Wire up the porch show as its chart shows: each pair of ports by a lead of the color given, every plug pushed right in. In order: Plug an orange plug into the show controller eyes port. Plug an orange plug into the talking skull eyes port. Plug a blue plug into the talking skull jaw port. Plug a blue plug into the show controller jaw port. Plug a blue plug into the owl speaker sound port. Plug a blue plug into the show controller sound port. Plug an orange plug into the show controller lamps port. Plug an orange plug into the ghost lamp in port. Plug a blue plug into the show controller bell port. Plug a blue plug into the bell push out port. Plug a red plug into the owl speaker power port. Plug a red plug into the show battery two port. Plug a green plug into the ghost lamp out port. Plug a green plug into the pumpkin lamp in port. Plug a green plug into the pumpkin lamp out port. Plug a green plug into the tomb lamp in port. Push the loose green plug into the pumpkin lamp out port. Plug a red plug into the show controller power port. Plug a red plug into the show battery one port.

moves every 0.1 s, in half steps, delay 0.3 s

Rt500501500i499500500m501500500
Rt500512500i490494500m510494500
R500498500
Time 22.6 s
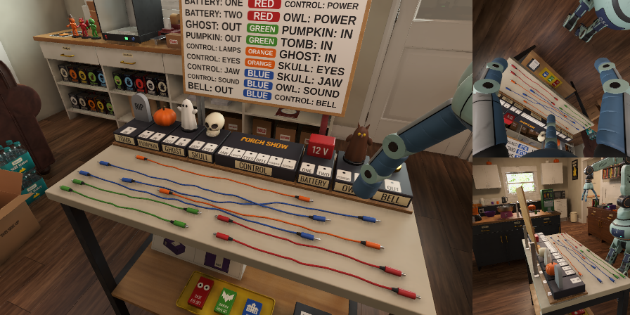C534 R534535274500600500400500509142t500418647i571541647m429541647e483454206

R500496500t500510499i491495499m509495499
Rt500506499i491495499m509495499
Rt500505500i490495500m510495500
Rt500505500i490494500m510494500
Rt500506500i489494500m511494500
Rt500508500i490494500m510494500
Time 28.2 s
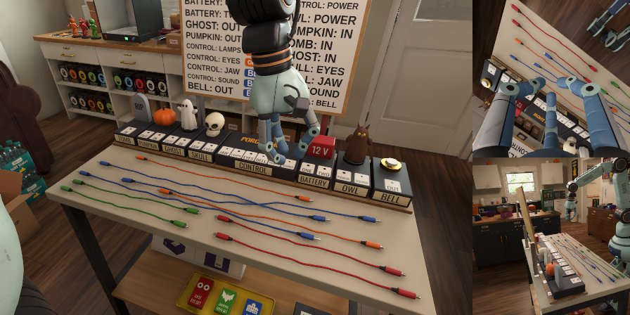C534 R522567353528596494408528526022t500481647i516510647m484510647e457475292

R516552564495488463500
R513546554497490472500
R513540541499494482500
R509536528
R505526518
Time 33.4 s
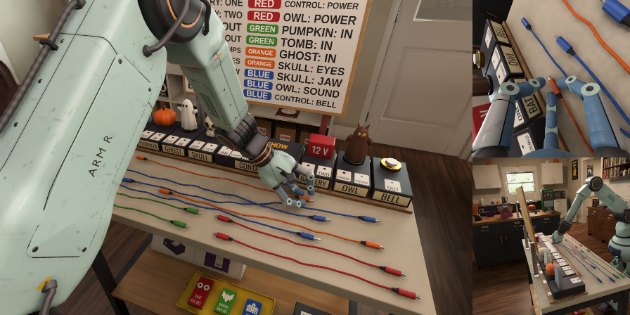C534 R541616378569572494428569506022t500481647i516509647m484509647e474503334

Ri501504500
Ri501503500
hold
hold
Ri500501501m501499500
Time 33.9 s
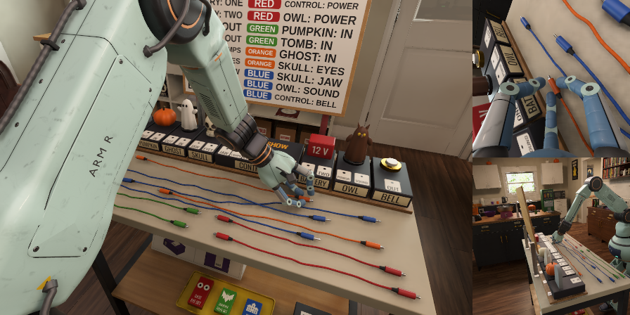C534 R541616379569572494428569506021t500481647i516509646m484509647e474503334

R500502500t500505498i495497498m506496497
Rt500510496i488493494m513492493
Rt500514493i483490490m518490489
Rt500509496i488493493m512494493
Rt500503499i490497495m509498496
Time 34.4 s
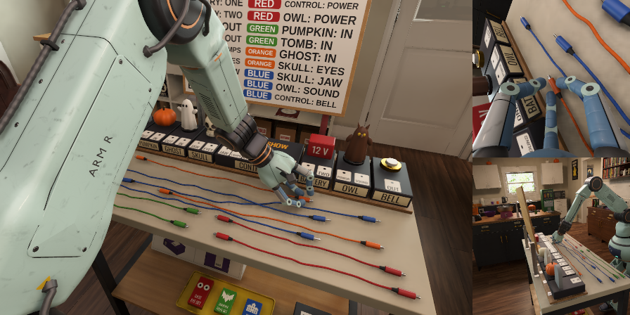C534 R541616378569572494428569506015t500484645i514508645m487507645e474503334

Rt500500501i491499496m508499496
R500504500i492499496m508499496
R500506500t500494503i500503501m500504501
R500506500t500496502i498502500m503502500
R500508500t500502498i491498496m509499496
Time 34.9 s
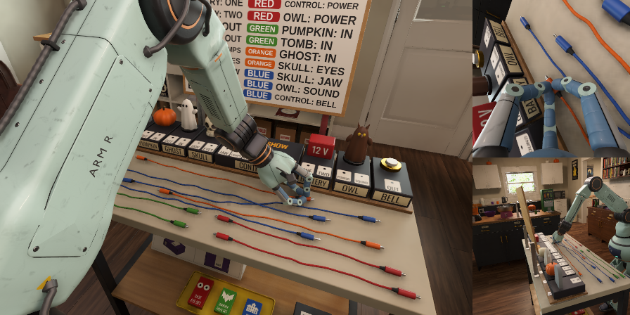C534 R541617379569572494428569506004t500492643i511503643m490502643e474503334

Rt500511494i484494491m515495491
Rt500511494i483494490m517495490
Ri483494489m517495489
Rt500510495i481494489m519494489
hold
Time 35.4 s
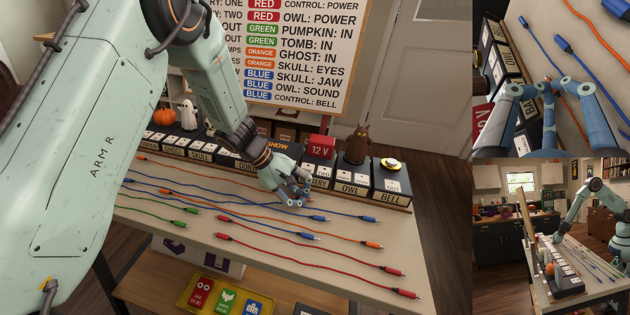C534 R541618379569572495428569506003t500492642i511502643m491500643e474504335

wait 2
R503502499
R500486500503504503500
R496466500509508508500
R493452501519516517500i481493488
R493448501525526527500
R495446502532530532500
R492448503532528532500
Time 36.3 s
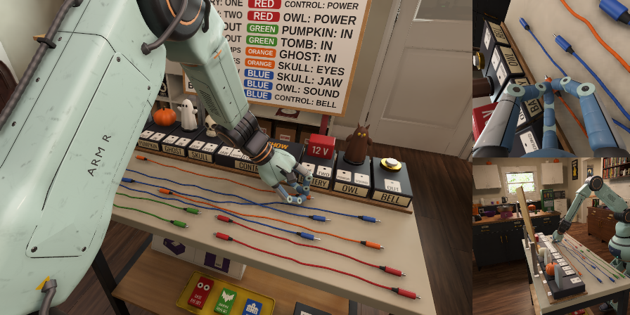C534 R541614379567574495427567511002t500493642i511502644m491501643e474501333

R488450503532528532500
R482454505533530534500
R475460507533530534500
R468466508532528532500
R461474509532528532500
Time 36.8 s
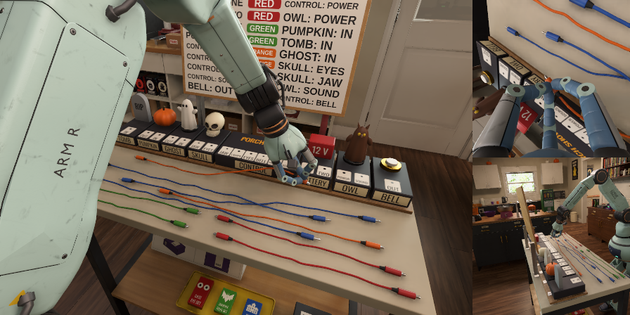C534 R537601379545589504420538546002t500493642i511502644m491501643e473490320

R456482511531530533500
R456488511531530533500
R455492513533528534500
R454494510533528534500
R451494511534530532500
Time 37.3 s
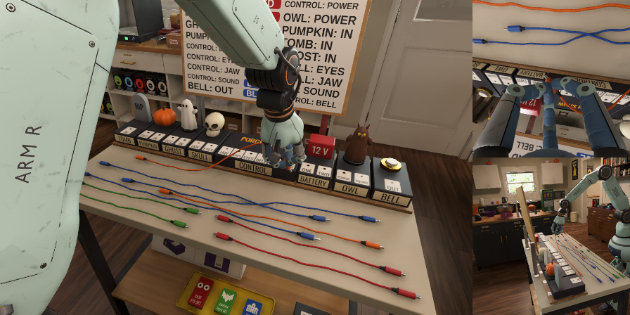C534 R527592383521595524432496573002t500493642i511502644m491501643e470484311

R452496514532530532500
R455500517531528533500
R461506524533528534500
R470512533532528532500
R481520542529526528500
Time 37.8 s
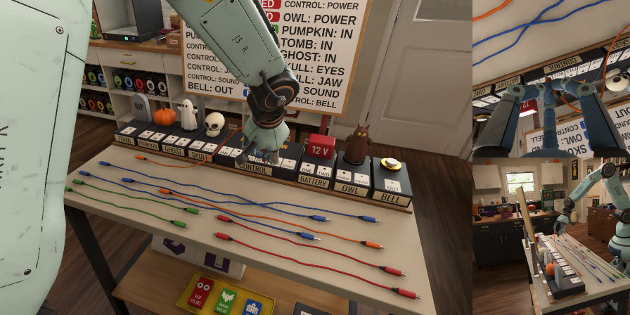C534 R514590387504587550461456581002t500494642i511502644m491501643e468481305

R492526549524520524500
R500532550514512513500
R504532550
R505526544502500501500
R503520532
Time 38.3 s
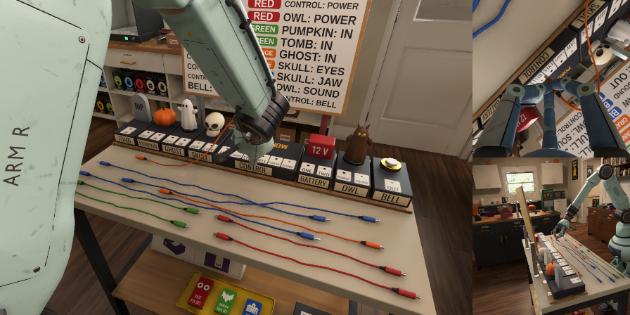C534 R508593398498570571496429570002t500494642i511502644m491501643e471484310

R502510516
hold
hold
hold
hold
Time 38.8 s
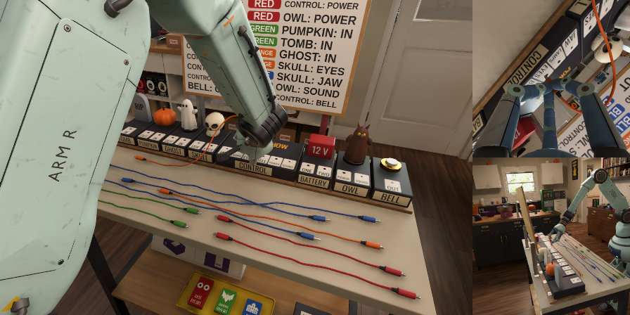C534 R509599408498568573498427568002t500494642i511502644m491501643e475490318

hold
hold
R499502502501500498500
R499502506501500494500
R498504510500500491500
R498504510500500489500
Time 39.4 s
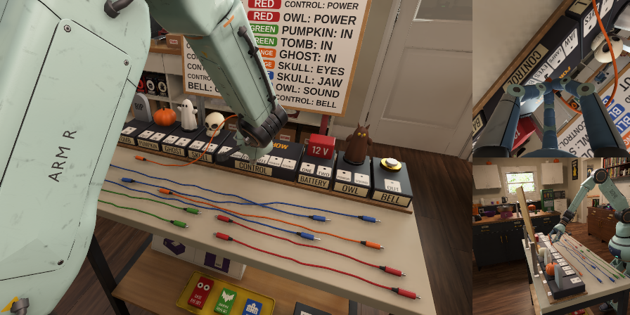C534 R509599408498568573498427568002t500494642i511502644m491501643e475490318

R500504511500500489500
R500502509500500489500
R500504509501500492500
R500504509
R501506507
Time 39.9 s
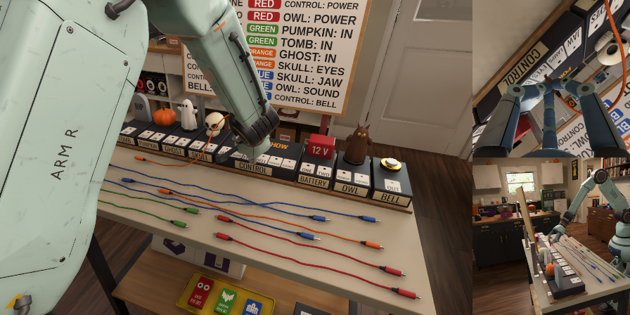C534 R509600411504568573491427568002t500494642i511502644m491501643e474491320

R504506506
R502506505
R500506500
R501506498
R500508500
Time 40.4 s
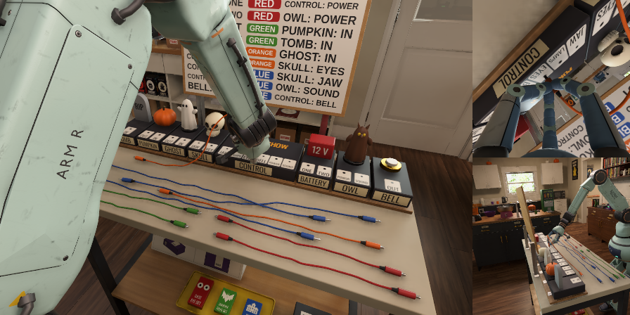C534 R510601413506567574490427568002t500494642i510502644m490501643e474492321

R500508500
R500508500
R500508500498500499500
hold
hold
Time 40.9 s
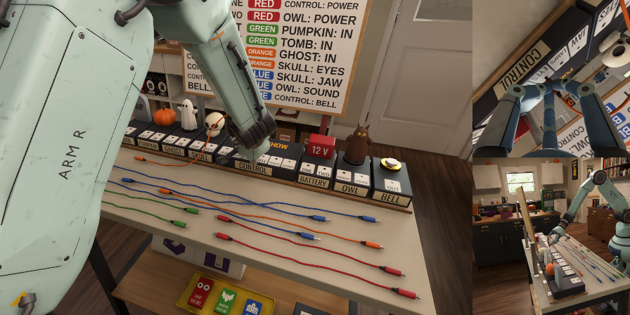C534 R510602412506567574489427567001t500494642i510503644m490501644e475492322

hold
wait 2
R499506497t500511493i477489484m524491483
R497506497t500512492i476489482m525490482
hold
R498508499
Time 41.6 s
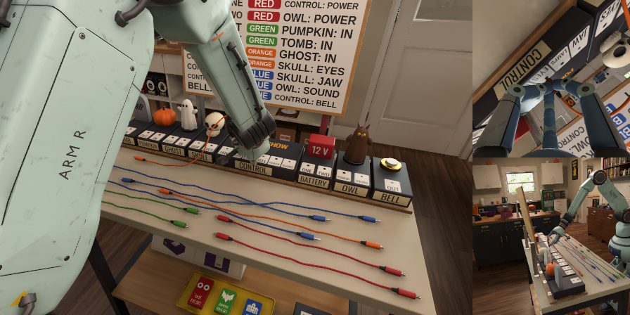C534 R510602412506567574489427567001t500495642i510503644m490501644e475493322

hold
hold
R498508499
hold
hold
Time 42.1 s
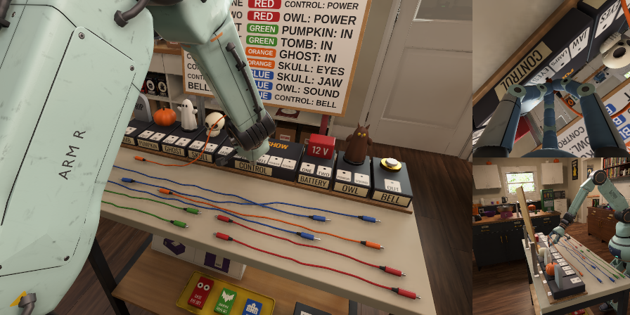C534 R509603412507567574489427567001t500496641i510503644m490501644e475492322

R498504499t500509494i478490484m523491484
R499500497t500501499i488495493m512497493
R498496499t500491504i500502501m500504501
R500494500499500502500t500488505i505505503m495507503
R501490503500496515500i505507503m494508503
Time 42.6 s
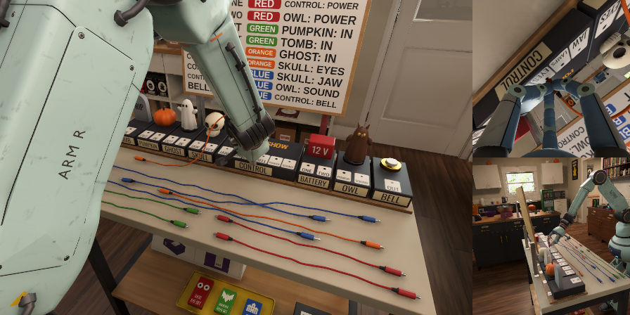C534 R509603412507567574489427568001t500495641i510503644m490501644e475492322

R503488503496494529500i505505502m495506502
R503488503488492532500i502502501m498502501
R501486503481492529500
R501488503474492524500i500499500
R501490503469494517500
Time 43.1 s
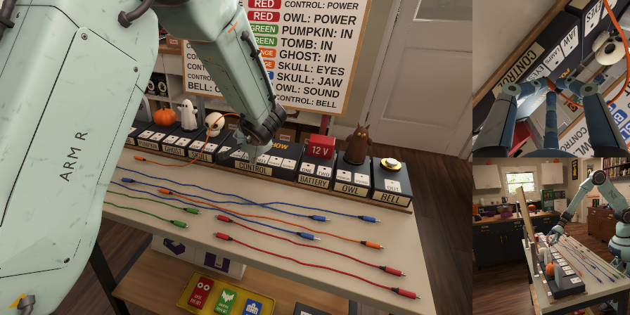C534 R509600412495569572497428569019t500483647i515509647m485509647e476493321

R501490503466498509500
R500490504464500502500
R499492506465502495500
R500494509465506489500
R500494511468510484500
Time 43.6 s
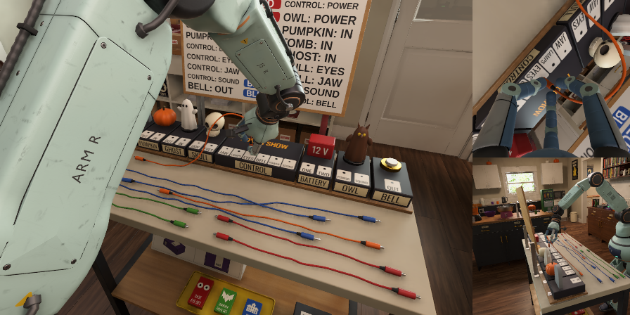C534 R509597413479584551504449586019t500483647i515508647m485509647e479495323

R498496510471510481500
R498498510474512480500
R498498510478512480500
R499498506489508486500
hold
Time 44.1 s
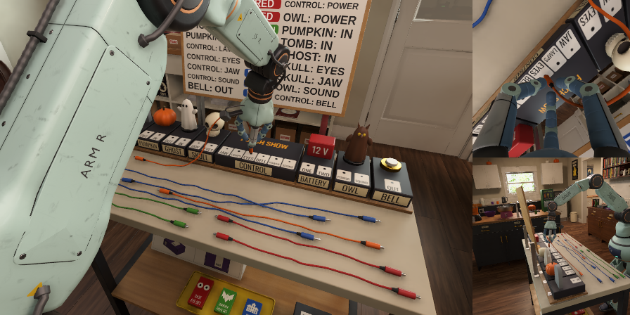C534 R509596414493597525506476597019t500483647i515508647m485509647e476499329

hold
hold
hold
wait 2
R497502501
R493502501t500505500i495497500m505497500
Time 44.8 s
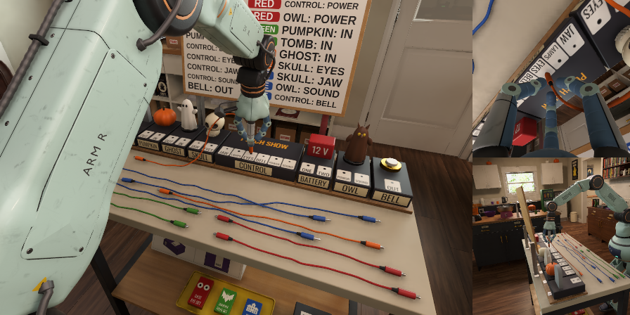C534 R509596415502598517510482598019t500483647i515508647m485509647e473500332

hold
R498502499t500505500i495497500m506497500
Rt500505500i494497499m506497499
R501502498t500505500i495497499m506497499
R502504496t500505500i495497500m503498500
R504504495t500502499i498499499m503498498
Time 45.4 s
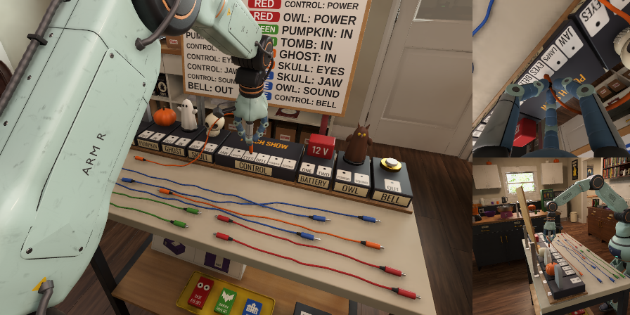C534 R508596415502598518510482598009t500488647i511506647m489506647e473500332

R504510495t500506497i492496496m508495496
R502514496t500510495i488493493m513492493
R500516496t500511495i487492492m514491492
R500520496
R502524496
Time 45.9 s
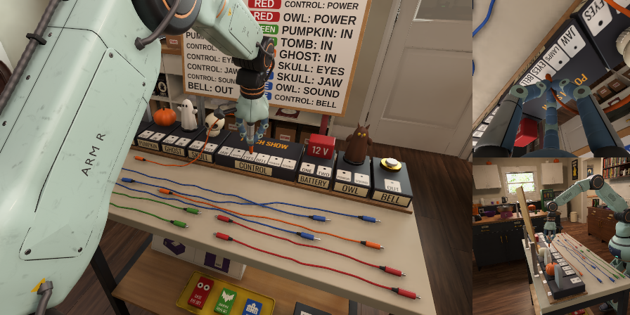C534 R509597415502598518510482598002t500491647i508504647m492505647e473500332

R501526498
R499524497
R497528497
R499528497
hold
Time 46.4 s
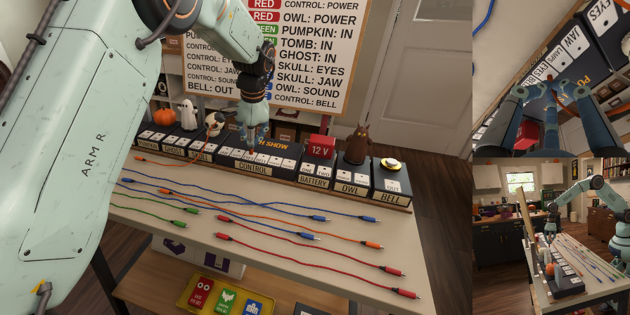C534 R509598414502598518510482598001t500493647i507504647m492506647e474500332

hold
R501518498t500507496i489493493m512491493
R501510498t500499498i497498497m504496497
R502506501t500491500i506503499m495501499
R503500499t500488501i509505500m491503500
R501486498t500490501i509505500m490503500
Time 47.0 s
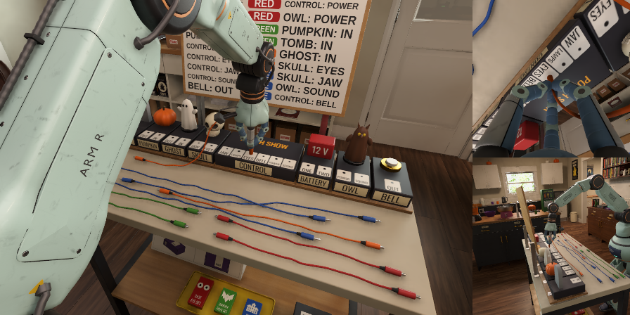C534 R509598413502598519509481598001t500493646i507505647m492507647e473500332

R499472497i505503501m494502501
R500458496t500499500
R497446492
R480438485m501500500
R463436479499502502500m501500500
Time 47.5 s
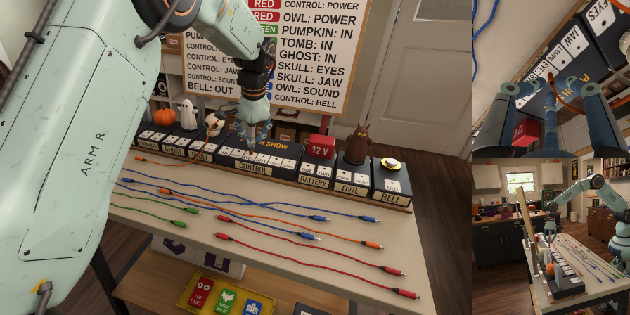C534 R510596413502598518510482598022t500481647i516509646m483509646e473499331

R452444481493516510500
R447454486489532519500
R441472494489542526500
R436490500488544527500
R434504506486544527500
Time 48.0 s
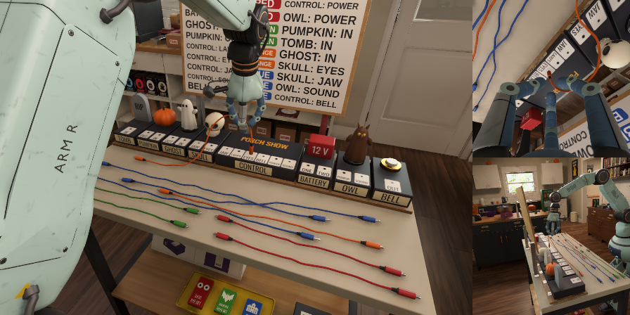C534 R502580409500599516515484598023t500481647i517510647m484509647e468492324

R434512510486544527500
R434516510488546527500
R436516511490546528500
R436516511488546527500
R435516509488544527500
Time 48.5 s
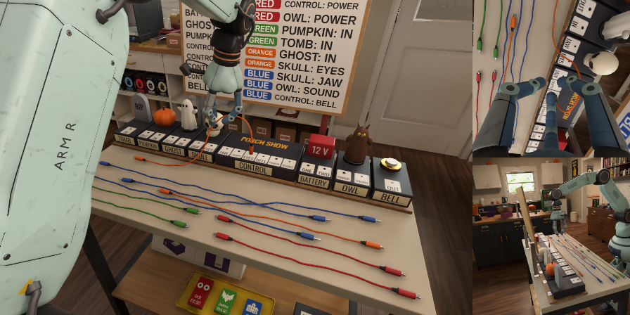C534 R485577409481598509555503584023t500481647i517510647m484509647e467493326

R435518509488544527500
R435516509488546527500
R435516509488546527500
R435516509491544526500
R435516509491544526500
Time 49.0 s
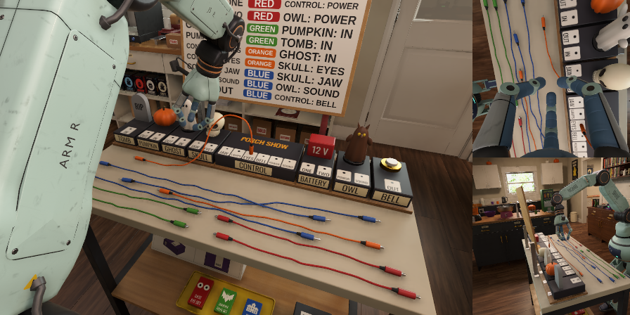C534 R466581412461592511581528551023t500481647i517510647m484509647e465494328

R435516509488546527500
R437520509488546527500
R438526508489544526500
R445536506491544526500
R452546505491546526500
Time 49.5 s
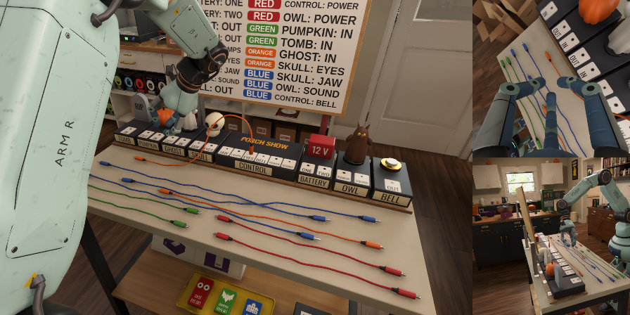C534 R448586415446581522584553510023t500481647i517510647m484509647e462493328

R464556502489546526500
R476564500489542526500
R483566499493528516500
R487564499497512507500
R489552500
